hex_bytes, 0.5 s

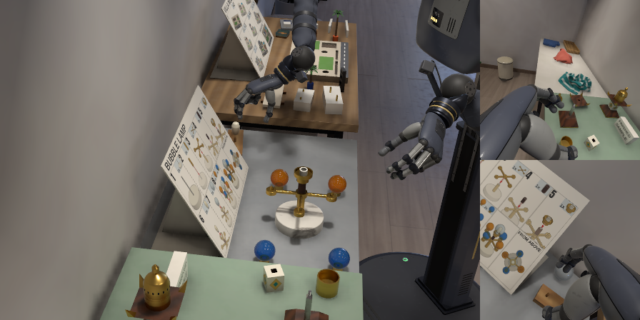R 59 916 1656, -20 97 -14, -97 -21 -11, 65, tips 15 7 124, 24 87 125, 6 86 125, -10 40 66, -21 39 59. L 326 714 1110, -77 63 -7, -6 4 100, 64, tips 15 -7 125, 24 -86 125, 6 -86 125, -10 -40 66, -21 -39 60. Camera 1864, 1 54 84, 100 -2 0

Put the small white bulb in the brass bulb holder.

2CB8EC948A5271F5F053E800800800800800800800800800800800800800800800800800800800800800555800800800800800800800800800800800800800800800
